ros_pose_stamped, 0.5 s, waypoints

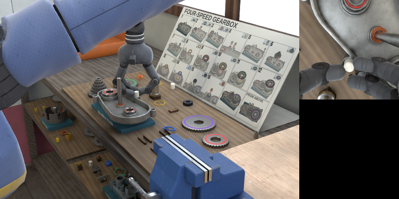R 654 -94 67, 0 0 -100, -50 87 0, 5, tips 0 -16 159, 15 15 160, -15 8 159. Base. Camera -299 -922 597, 71 58 -40, 62 -78 -2
pose: {position: {x: 0.6540, y: -0.0939, z: 0.0675}, orientation: {x: 0.260, y: -0.966, z: 0.001, w: 0.002}}
gripper: {position: 0.0049}
thumb: {thumb_x: 0.0000, thumb_y: -0.0162, thumb_z: 0.1588}
index: {index_x: 0.0152, index_y: 0.0146, index_z: 0.1602}
middle: {middle_x: -0.0152, middle_y: 0.0080, middle_z: 0.1590}
base: {forward: 0.0000, left: 0.0000, turn_left: 0.000}

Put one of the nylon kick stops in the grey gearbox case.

pose: {position: {x: 0.6544, y: -0.0944, z: 0.0664}, orientation: {x: 0.259, y: -0.966, z: 0.001, w: 0.002}}
gripper: {position: 0.0072}
thumb: {thumb_x: 0.0000, thumb_y: -0.0181, thumb_z: 0.1588}
index: {index_x: 0.0152, index_y: 0.0167, index_z: 0.1602}
middle: {middle_x: -0.0152, middle_y: 0.0100, middle_z: 0.1590}
base: {forward: 0.0000, left: -0.0001, turn_left: 0.000}
